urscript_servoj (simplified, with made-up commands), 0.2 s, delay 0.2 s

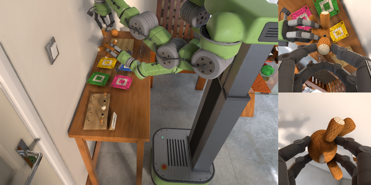R joints -28 -39 55 83 64 79 -157, 524 -221 1016, 77 -62 13, 31 55 78, 38, tips 20 -30 145, 18 24 145, -18 22 145, -18 -30 146. L joints -39 73 28 19 126 154 -59, 541 -226 1149, -4 -19 -98, 79 -61 8, 20, tips 19 16 145, 18 -20 146, -18 -5 140, -18 4 140. Torso joints 667. Base. Camera 319 784 1643, 2 -72 -70, -100 -5 2
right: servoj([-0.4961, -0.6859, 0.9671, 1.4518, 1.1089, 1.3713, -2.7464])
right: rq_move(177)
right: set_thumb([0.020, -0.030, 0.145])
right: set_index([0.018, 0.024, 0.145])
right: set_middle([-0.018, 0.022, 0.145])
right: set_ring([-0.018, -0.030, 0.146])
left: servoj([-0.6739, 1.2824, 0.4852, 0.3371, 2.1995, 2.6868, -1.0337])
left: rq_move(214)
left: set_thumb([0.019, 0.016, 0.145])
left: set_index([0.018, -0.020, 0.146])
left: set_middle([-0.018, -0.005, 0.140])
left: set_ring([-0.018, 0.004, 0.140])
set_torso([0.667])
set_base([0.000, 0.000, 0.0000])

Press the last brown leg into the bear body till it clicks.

right: servoj([-0.4958, -0.6868, 0.9694, 1.4537, 1.1101, 1.3705, -2.7495])
right: rq_move(208)
right: set_thumb([0.018, 0.016, 0.120])
right: set_index([0.018, -0.030, 0.104])
right: set_middle([-0.018, -0.030, 0.101])
right: set_ring([-0.018, 0.031, 0.103])
left: servoj([-0.6716, 1.2758, 0.4397, 0.3660, 2.2412, 2.6582, -0.9957])
left: rq_move(245)
left: set_thumb([0.019, -0.026, 0.115])
left: set_index([0.018, 0.040, 0.092])
left: set_middle([-0.018, 0.036, 0.103])
left: set_ring([-0.018, -0.037, 0.101])
set_torso([0.666])
set_base([0.000, 0.000, -0.0001])
